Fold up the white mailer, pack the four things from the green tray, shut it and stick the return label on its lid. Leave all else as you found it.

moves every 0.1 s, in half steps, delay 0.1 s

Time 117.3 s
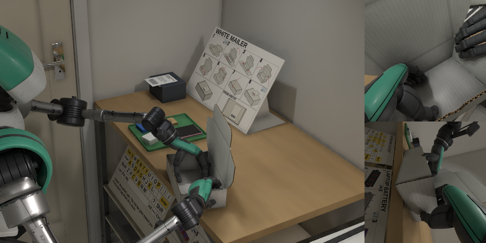C529 R526750574559567545479459589014t515547622i521575625m505576626r488578621l473581610e438746488 L511751608509596473401506489063t518491624i521413625m504412625r488410621l473411609e411725662

Rt505518491i499492498m499488496r500494499
Rt501505498i500498500m500496499r500498500
Rt500499500i500501500m500501500r500501500l500501500
Rt500499500i500501500m500501500r500501500l500502500
Rt500498500i500502500m500502500r500502500l500503500
Rt500498500i500502500m500502500r500502500l500503500
Rt500490500i500505500m500505499r500506500l500503500
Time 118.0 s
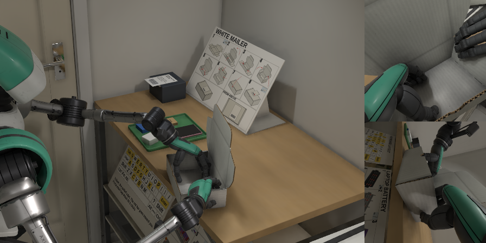C529 R526750574559567546479458588020t514544623i522579625m505579627r487580622l473583610e438746488 L511751608509596473401506489063t518491624i521413625m504412625r488410621l473411609e411725662

Rt501475501i500510500m500509499r500511500l500508498
Rt501475501i499510499m499509498r500508500
Ri499507499m499504499r500502500l500503499
R500504502499500504500i499503500m499498500r500497500l500499501
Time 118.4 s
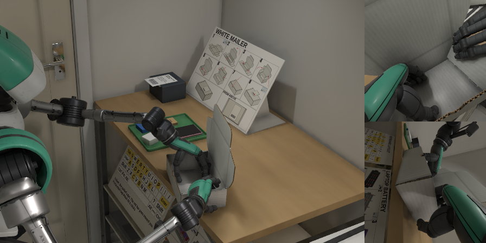C529 R526750574559567546479458588051t515524624i521590625m505588626r487590622l473591608e437747488 L511751608509596473401506489063t518491624i521413625m504412625r488410621l473411609e411725662

R495502507486498514500m500495500r500496500l500497501
R492500512471494523500i500499501r500496500l500499501
R490502512462492529500i501496500m500496500r500496500l500498500
R490504512460492529500i501494500m500497500r500496500l500498500
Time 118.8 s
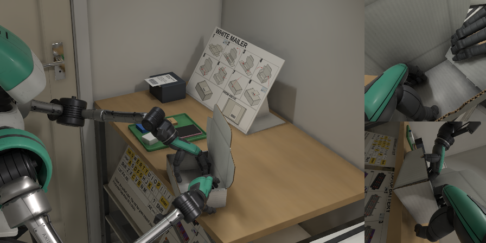C529 R524750575549579537481468593058t515517624i520593625m504587625r487585622l473589609e446740488 L511751608509596473401506489063t518491624i521413625m504412625r488410621l473411609e410725662

R490506512460494529500i500494500m500497500r500495500l500497500
R490506512460494529500i500495500m501497500r500495500l500497500
R488506512460492529500r500496500l500497500
R490506512464492526500t500501500i500499500m500499500l500497500
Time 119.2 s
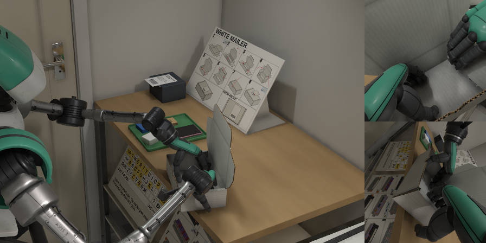C529 R521751576529595512481493598054t515517624i521587625m504584625r488579622l473585609e458732496 L511751608509596473401506489063t518491624i521413625m504412625r488410621l473411609e411725662

R495504507478496516500t500503500i500501500m500501500r500495500l500495500
Rr500495500l500495500
R500504500r500499500l500495500
Rt500502500r500501500l500495500
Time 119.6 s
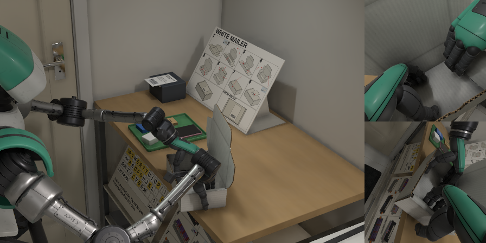C529 R519752577519598499479505598052t515519624i521587625m504584625r487577622l473580609e462729500 L511751608509596473401506489063t519491624i521413625m504412625r488410621l473411609e411725662

Rt500502500l500495500
Rt500502500l500495500
Rt500502500l500495500
Rl500495500
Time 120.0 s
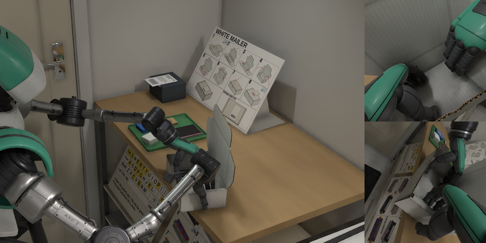C529 R519752577519598500479505598050t515521624i521587625m504584625r487578622l473573609e462729500 L511751608509596473401506489063t519491624i521413625m504412625r488410621l473411609e411725662

Rt500502500l500495500
Rl500495500
Rt500502500l500495500
Rl500495500
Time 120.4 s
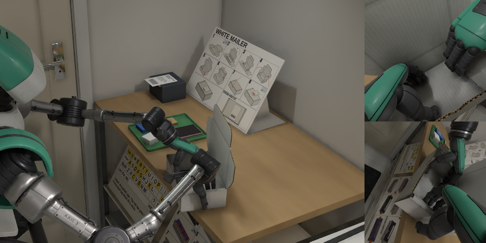C529 R519752577519598500479504598048t515523624i521587625m504584625r487578622l473567609e462729500 L511751608509596473401506489063t519491624i521413625m504412625r488410621l473411609e411725662

Rt500502500l500495500
Rl500501500
Rt500502500
Rl500501500
Rt499502500
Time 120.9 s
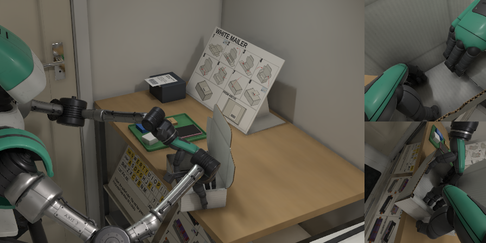C529 R519752577519598500478504598044t515526624i521587625m504585625r487578622l472566609e462729500 L511751608509596473401506489063t519491624i521413625m504412625r488410621l473411609e411725662

hold
Rt500502500
hold
Rt500498500i500499500r500502500l500508500
Rt501514496i500490500m500495499l500516500
Rt503529490i500482499m500491499r500500499
R502504500502500502500t503528490i500483499m500491499r500497499
